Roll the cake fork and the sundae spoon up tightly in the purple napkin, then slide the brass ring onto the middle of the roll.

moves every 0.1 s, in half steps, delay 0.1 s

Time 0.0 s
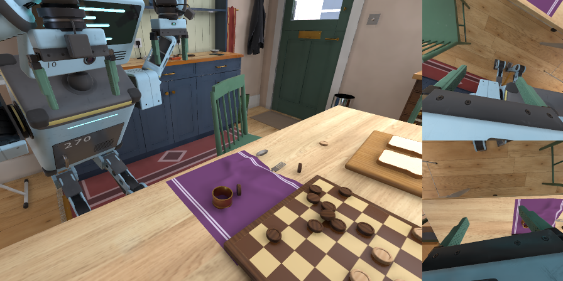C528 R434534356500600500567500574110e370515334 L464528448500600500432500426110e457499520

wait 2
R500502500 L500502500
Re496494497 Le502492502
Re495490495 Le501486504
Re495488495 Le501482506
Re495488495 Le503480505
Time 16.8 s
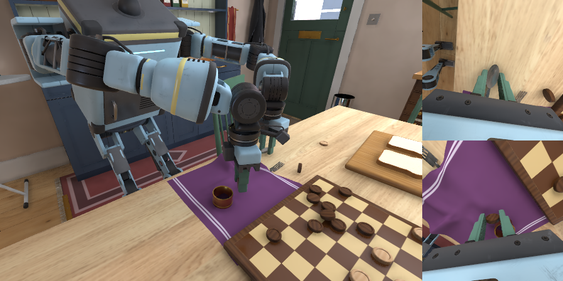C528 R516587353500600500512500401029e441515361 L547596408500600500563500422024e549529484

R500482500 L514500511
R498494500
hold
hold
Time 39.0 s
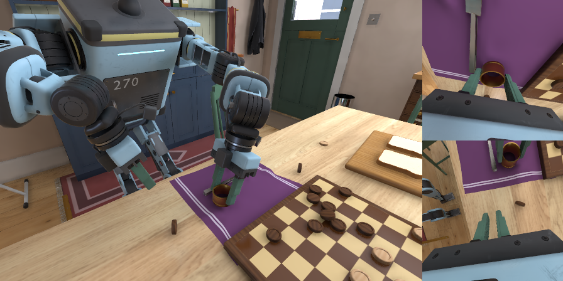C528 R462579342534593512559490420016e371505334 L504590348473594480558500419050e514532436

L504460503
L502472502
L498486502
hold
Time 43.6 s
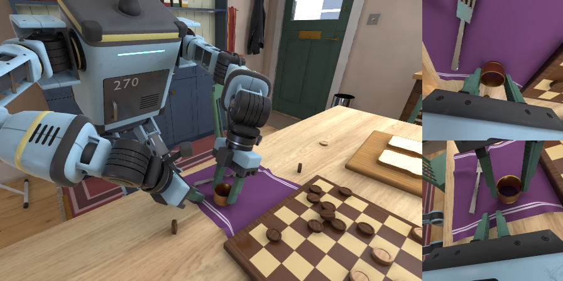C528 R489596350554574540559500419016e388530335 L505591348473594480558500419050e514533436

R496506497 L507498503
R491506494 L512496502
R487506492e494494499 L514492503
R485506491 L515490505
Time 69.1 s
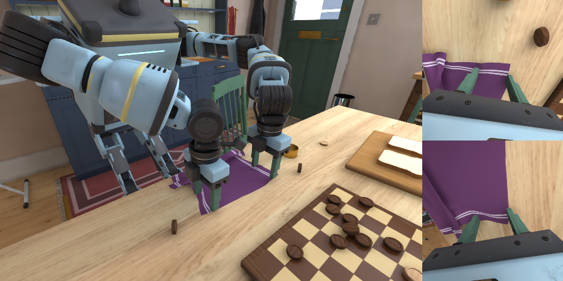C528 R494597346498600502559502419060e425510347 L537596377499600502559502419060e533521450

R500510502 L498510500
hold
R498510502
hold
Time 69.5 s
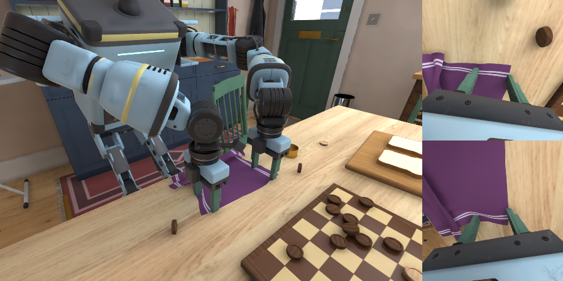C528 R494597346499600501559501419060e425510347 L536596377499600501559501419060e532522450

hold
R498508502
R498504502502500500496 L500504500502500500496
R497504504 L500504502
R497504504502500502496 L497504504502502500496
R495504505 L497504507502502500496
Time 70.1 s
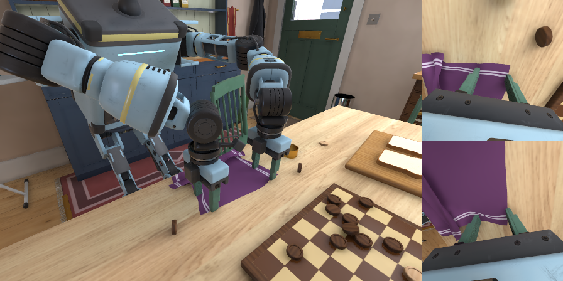C528 R493597347499600501559501419052e425509347 L536596377499600501559501419055e533521451

R495504505502500500496 L497504507
R495504505 L497504507502500500496
R495504507502500500496 L495504505
R495504507 L495504507502500500496
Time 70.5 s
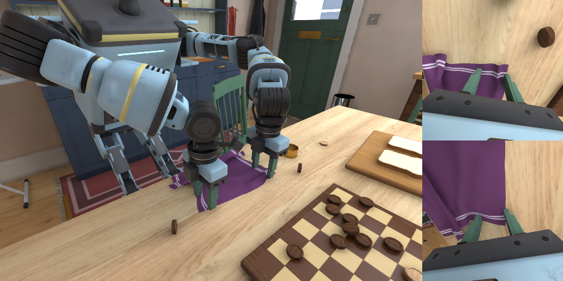C528 R493597348499600501559501419045e424509347 L535596378499600501558502419048e533521451

R493504507502500502496 L494506509
R492504509500500502500 L496506509500500500496
R492504509500500500496 L494504511
R492504511e500492500 L494504511500500500496
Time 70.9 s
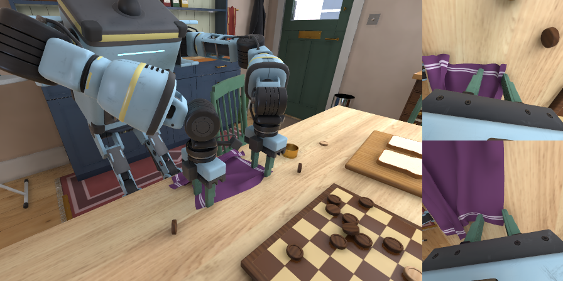C528 R492597349499600501559501419037e423508346 L534596379500600501558501419041e535520453

R492504511500500500496 L494504511
R492504511 L494504511500500500496
R492504511500500500496 L492504513
R492504511 L492504511500500500496
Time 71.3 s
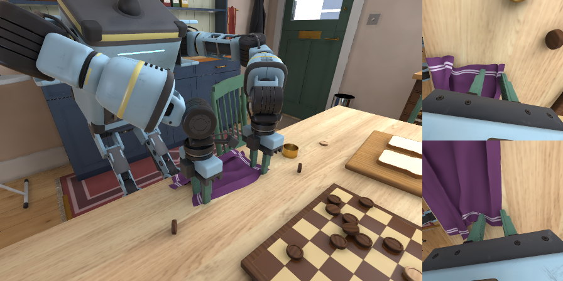C528 R490597351500600500559500419029e423506346 L533596382500600500558500419033e536520455

R492504511500500500496 L494504511
L497504507500500500496
R497504504500500500496
L500504500502500500496
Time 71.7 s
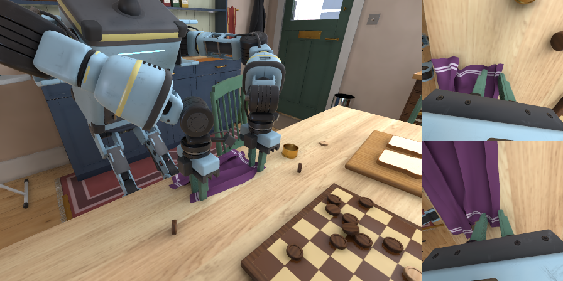C528 R489597353500600500559500419021e422505346 L532596383500600499558500419025e537519457

R500504500502500500496
L500504500500500500496
R500504500500500500496
L502504502500500500496
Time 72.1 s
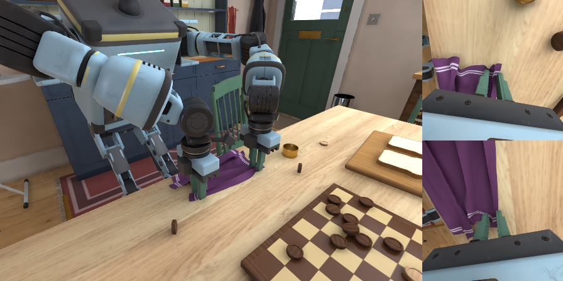C528 R489597353500600500559500419014e422506346 L532596383500600500558500419017e537519456

R500504500500500500496
L502504500500500500497
R500504500500500500497
L500504500500500498497
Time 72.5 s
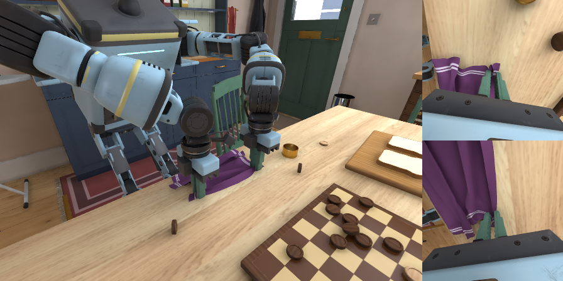C528 R489597353500600500559500419003e422506346 L532596383500600500558500419010e537519457

R500504500500500500497
L500504500502500500497
hold
R500502500500500500504 L502502500
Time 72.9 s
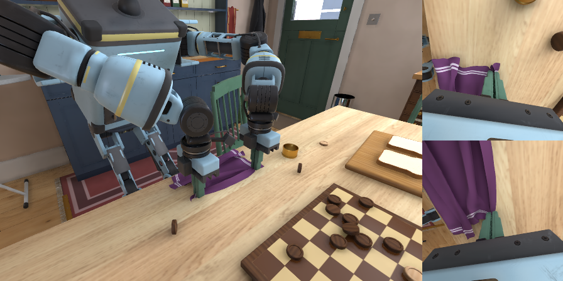C528 R489597353500600500559500419002e422505346 L532596383500600500558500419002e537519456

R500500500 L502500500
hold
R500498500 L500500500500500500504
R497494495 L504494501
R496488491 L510488502
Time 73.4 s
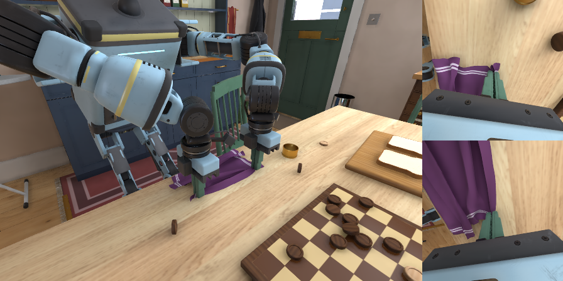C528 R489597353500600500559500419002e422505346 L532596383500600501558501419002e537519456

R496476487 L514476501
R499466486 L515468497e501480504
R500468488 L511470496e498478498
R501478492 L505478495
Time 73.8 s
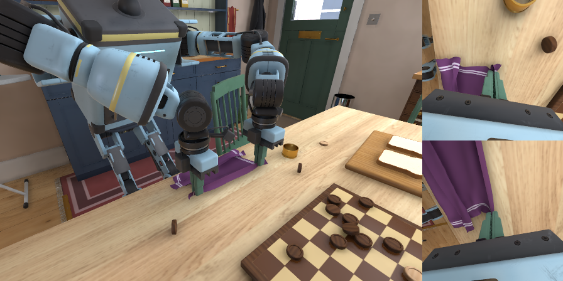C528 R489591350500600500559500419002e420502345 L535590383500600500558500419002e538515457

L503488496
hold
R500500500
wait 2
R497496504 L497496504498500498500
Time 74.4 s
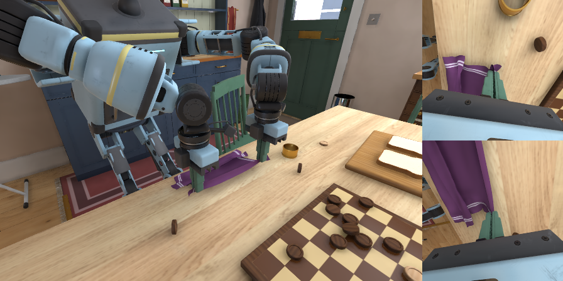C528 R489589349500600500559500419002e419502345 L535588382500600500558500419002e537515457

R492490509498500500500 L492492511
R486482520496500497500 L484482521496500497500
R478476530496500497500 L478474532494500497500
R470472539493500495500 L472472542491500494500
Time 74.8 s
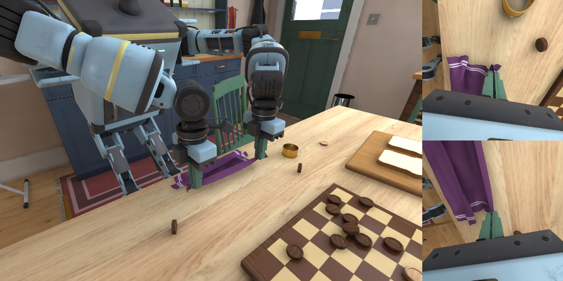C528 R487587352501600498559498419002e417497345 L533586385502600498558497419002e541511462

R467474545489500492500 L467476547489500492500
R463482548485500491500e476466500 L465482548487500492500
R462488550486500489500e478476498 L464490550487500492500
R464498550486500489500 L464500552487500492500
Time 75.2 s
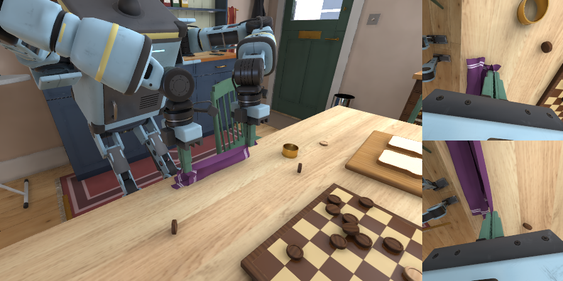C528 R479582362507599490559487420002e412490345 L526581395508599489558487419002e545505473

R464508550488500490500e498494502 L462508550487500492500
R465520548486500489500e506514499 L465520548486500489500
R468526543482502486500e513518498 L467526545484500487500
R473530538482502486500e527516507 L472530540482500486500
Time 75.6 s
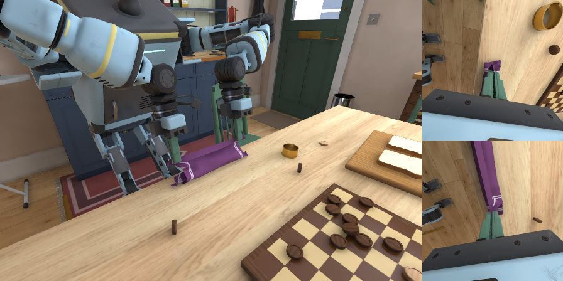C528 R472584372516596479557474422002e412491345 L518584406516596479556474422002e548505480

R478530532484500489500 L477530534482500488500
R485522524487500492500 L483524525487500492500
R491514515493500493500 L489514514491500494500
L495508505
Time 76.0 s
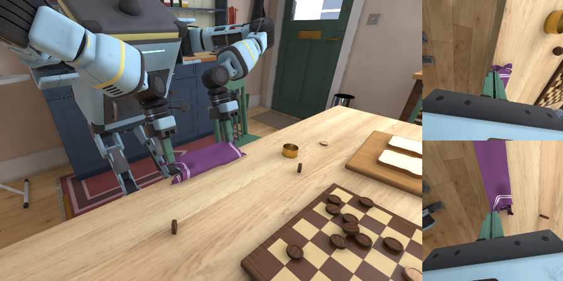C528 R468590379523592468554461426002e418494346 L513589412523592468554461425002e549509482

R498502502498500500500
L500500500
hold
hold
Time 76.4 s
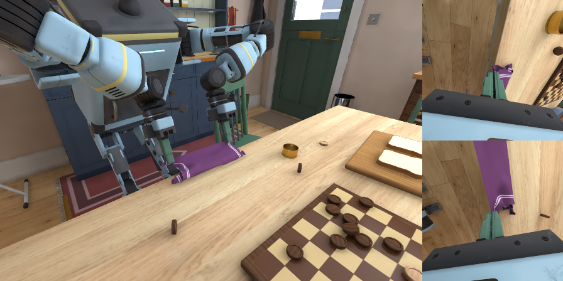C528 R467590379524591467554459426002e419494347 L513590413524591467554460426002e549509482

R500508500498500498500 L500506502496500497500
R498516502495500495500 L500514502493500495500
R497524504489500492500 L497524504491500492500e499520494
R497530504487502492500 L497530504487500492500e499526494
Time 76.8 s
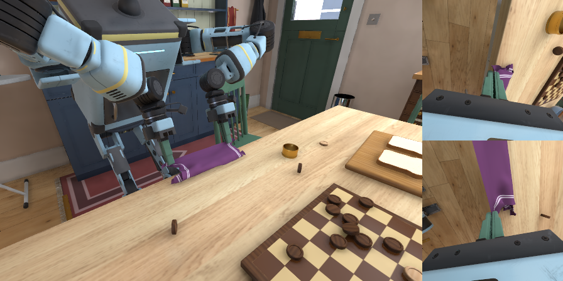C528 R467593379527589463553455428002e421497347 L513592413527589464552455428002e549512482

R500532500487500492500 L500534500487500492500
R503534496489500492500e527532509 L503534496489500492500
R505528495491500492500 L505526493491500492500
R505520495493500495512 L505522495493500495512
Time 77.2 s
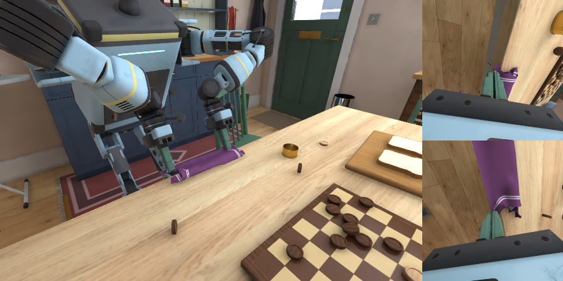C528 R467600379532584456550446432002e426504349 L513599412532584457549446432002e549519480

R503510496 L503512496
R500504498
hold
L500500500
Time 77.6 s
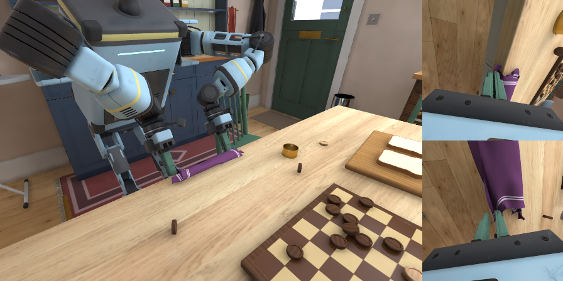C528 R468601378533583455549444433014e427506349 L514600412533583455549444433002e549520480

hold
hold
hold
hold
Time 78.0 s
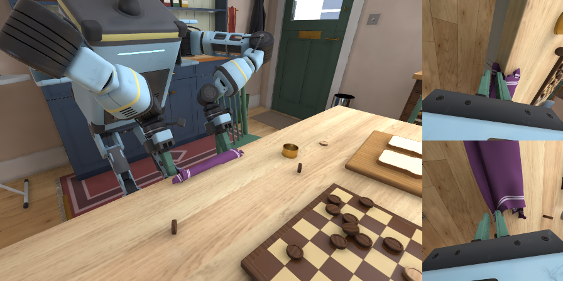C528 R468601378533583455549444433014e427506349 L513601413533583456549445432013e549520480

hold
hold
R500496502 L502494498
R497490506 L500488500
R492478509 L497476506
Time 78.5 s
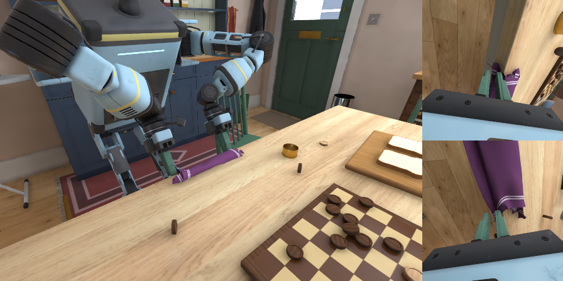C528 R467600379533583455549444433014e427505349 L513600413533583455549445433014e549520481

R488464510502500500500 L495464513
R485448505514498503500e456450484 L501448518508504512500
R484436497525494507500e422428471 L507436516516506525500
R487442493526494505500 L508442510514506525500
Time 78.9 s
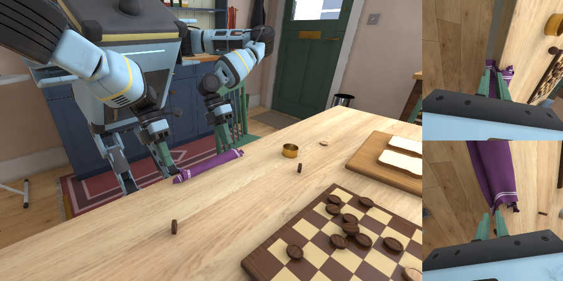C528 R464590380532588464552452429014e418495346 L513589416525588459552452429014e551510488

R493462497520496504503 L505460505509504516500
R502484498512496502500 L512474500505502507500
R513494498508498501509 L521476496502504500510
R520498500512498502500 L532484492503518484500e496476501
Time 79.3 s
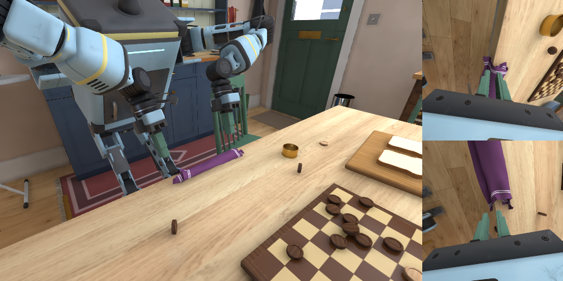C528 R465585380531592475554462425024e410490343 L517582416518591462551459424023e551505494

R530498502516498503509 L545492488507534471518
R540498501520498502500 L561498481510546459500
R548498505524498502509 L575500477511554453512
R550496503526498503500 L582500477511556451500e499498504
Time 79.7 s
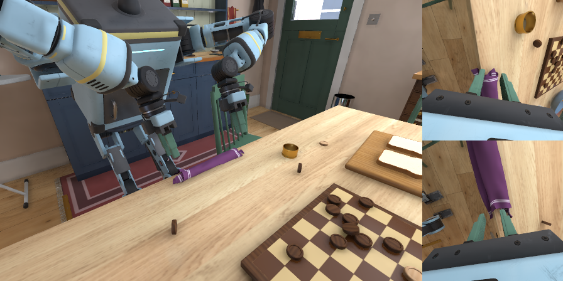C528 R473584380530595488556473422042e409491343 L528581413530587460514455412046e550500493

R548494503528496501509 L582500477513556452511e505512515
R548494503526496501500 L582498475511556451500e507524520
R550492503526496501507 L580496472511556451511e508524524
R546496505524498502500 L580502474511556451500e508532524
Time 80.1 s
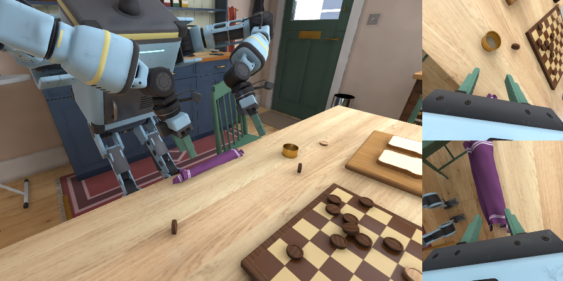C528 R483583381528596508558490419058e409495342 L546581407542578453463467413068e551504496

R538494501520498502500e508516500 L578500472511556453509e507536530
R526496501514498501500e507520497 L572498475510552455500e507536528
R518496501510498500500 L563498479510548459503e503528525
L546498484507534471500e501514514
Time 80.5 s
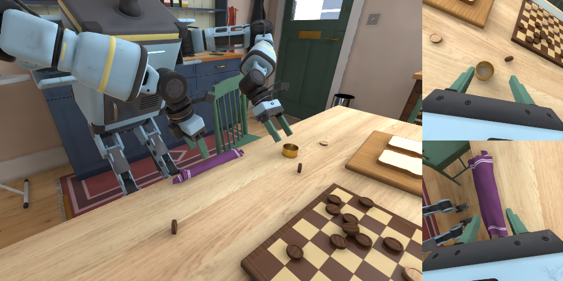C528 R490582381528594520559500419058e411499341 L562580402545567441425492434080e552510502

R502502500500500500503 L528502491505520483500e502512513
L513500494502510490500
R500500500500500500500
hold
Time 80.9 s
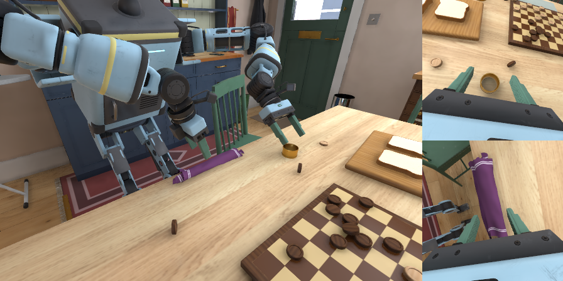C528 R490582381528594520559500419061e411500341 L566581401545564438419501441080e552512503

hold
hold
hold
R500506500497500504497 L498516500500500500497
R500516498495500507492 L498534500500500500492
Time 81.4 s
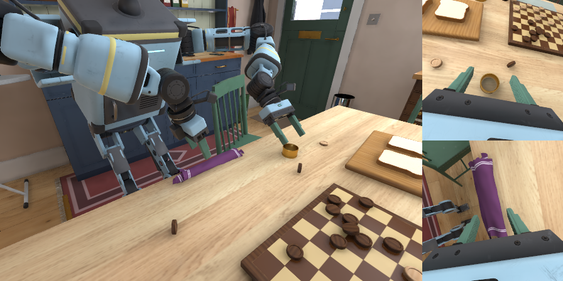C528 R490583381527594520559500419058e411500342 L565582400545564438419501441077e552513503

R502530498490500512500 L500550498
R503540496486500518500 L502552498
R500544498489500516500 L500542500
R500540498492500513500 L500524502500500500468
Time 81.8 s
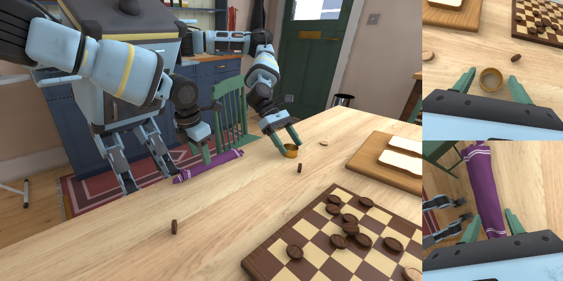C528 R490591380515598512559500419053e419502345 L566592400545564438419501441066e552519501

R500534498494500509500 L498510500
R500528500495500505497
R500520500
R500512502498500502500
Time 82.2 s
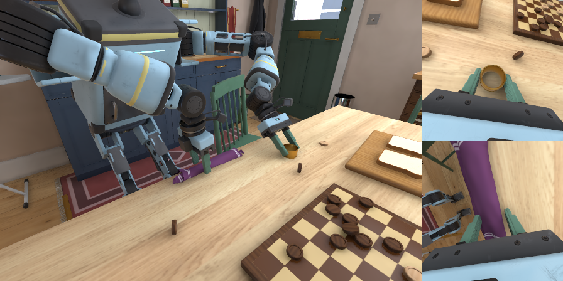C528 R490597380512599508559500419050e423504347 L565593400545564438419500441050e552520500

hold
hold
R500500498500500500484
hold
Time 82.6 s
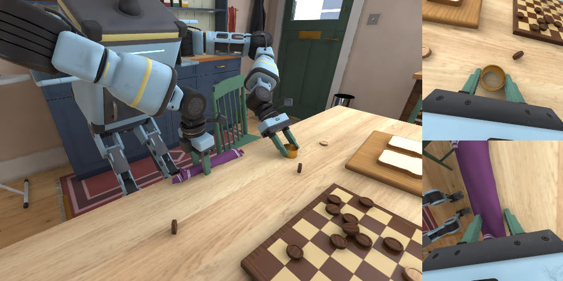C528 R490597380511599508559500419036e424505348 L565593400545564438419500441050e552520500

hold
hold
hold
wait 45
R500500500500500500490
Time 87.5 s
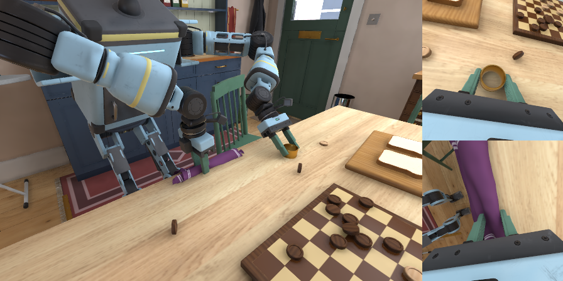C528 R490597380511599508559500419034e424505347 L565593400545564438419500441050e552520500

R500500500500500500490
R500500500500500500490
R500500500500500500490
R500500500500500500494
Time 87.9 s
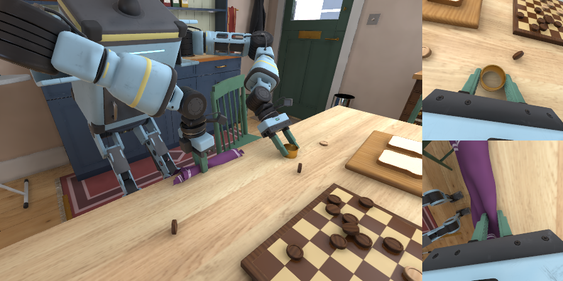C528 R490597380511599508559500419015e424505347 L565593400545564438419500441050e552520500

hold
R500500500500500500492
R500500500500500500492
R500500500500500500493
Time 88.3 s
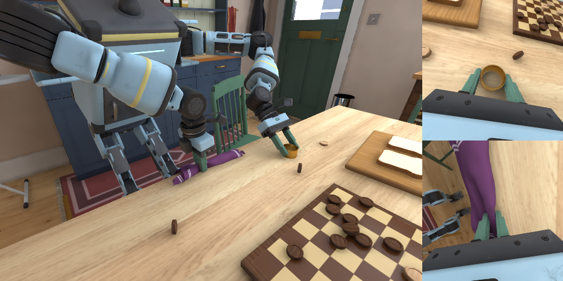C528 R490597380511599508559500419014e424505347 L565593400545564438419500441050e552520500

R500500500500500500493
R500500500500500500493
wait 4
R500494500
R500488500
R500474500502500498500
R500462498
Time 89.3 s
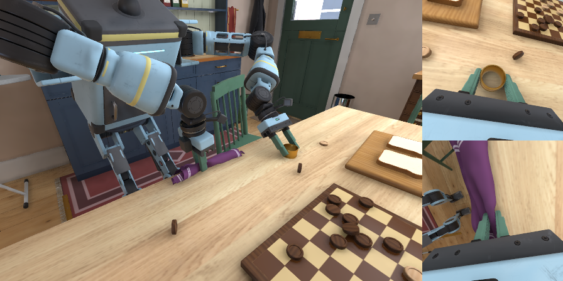C528 R490595380511599508559500419014e423503347 L565593400545564438419500441050e552520500

R503448494499500496500e486464499
R505440493497500493500
R508432489496500491500
R508434487496500489500
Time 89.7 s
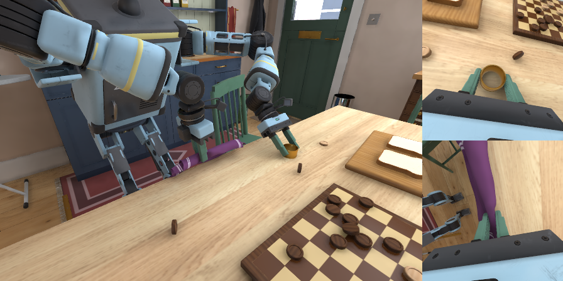C528 R491582379516598507559496419014e419495347 L565593400545564438419500441050e552520500

R508448489496500491500
R505468495497500495500
R502486498
hold
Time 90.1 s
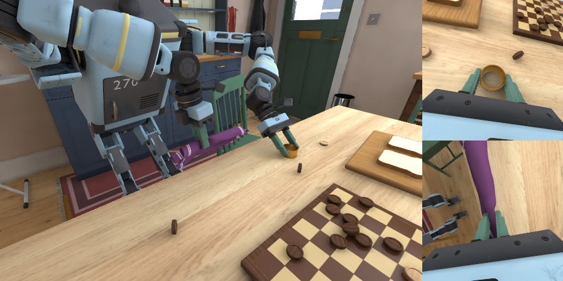C528 R492574377520598504559491420014e416491346 L565593400545564438419500441050e552520500

hold
hold
hold
hold
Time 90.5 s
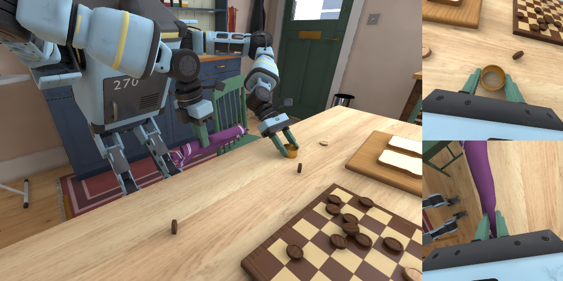C528 R492574377520598504559491419014e416491346 L565593400545564438419500441050e552520500

hold
hold
hold
hold
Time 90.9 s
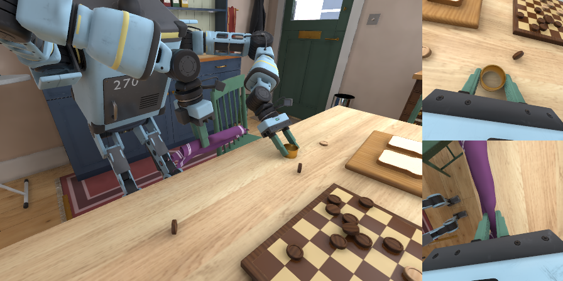C528 R492574377520598504559491419014e416491346 L565593400545564438419500441050e552520500

hold
hold
R506500491
R514504482498500500500
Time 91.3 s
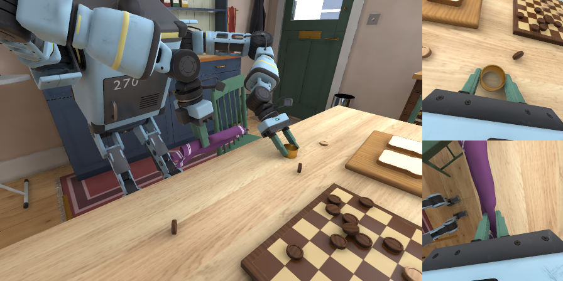C528 R493574377520598504559491420014e416492346 L565593400545564438419500441050e552520500

R527508466496500497500
R537512452496500497500e514516503
R544514439494500497500e520522504
R547520435494500499500e524530504
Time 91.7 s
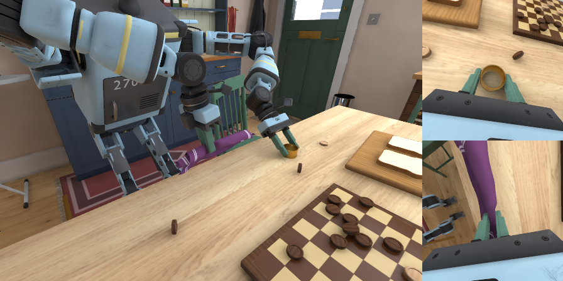C528 R500576367521598501559488420014e419495347 L565593400545564438419500441050e552520500

R535540454498500500500e528538505
R519560477506500503500e522546502
R497556504513500508500
R483542523520500514500
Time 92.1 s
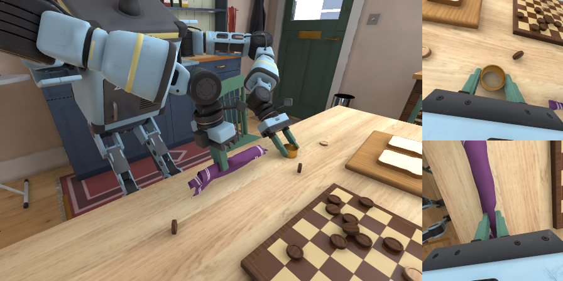C528 R504585361519598503559491420014e424504347 L565593400545564438419500441050e552520500

R475532534523500517500
R473528536525500519500
R473522536525500519500
R475516534523500517500
